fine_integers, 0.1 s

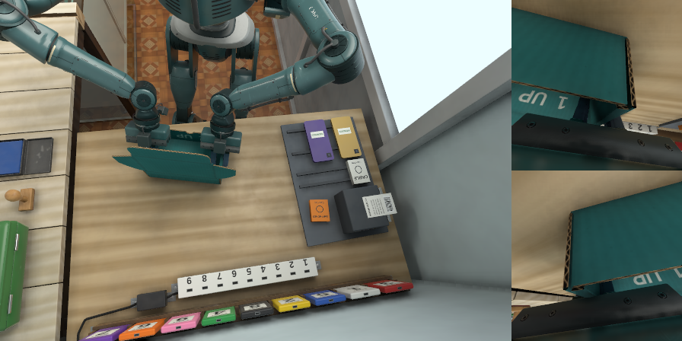R 494 -107 20, 58 0 -82, 0 100 0, 9. L 494 97 31, 60 -2 -80, 2 100 -1, 22. Base. Camera 761 161 836, -32 6 -95, -9 99 9
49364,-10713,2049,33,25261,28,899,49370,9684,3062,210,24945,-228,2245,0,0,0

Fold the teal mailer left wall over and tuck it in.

49482,-10737,1347,98,24897,-8,0,49469,10154,3045,250,24948,-102,7,0,8,4
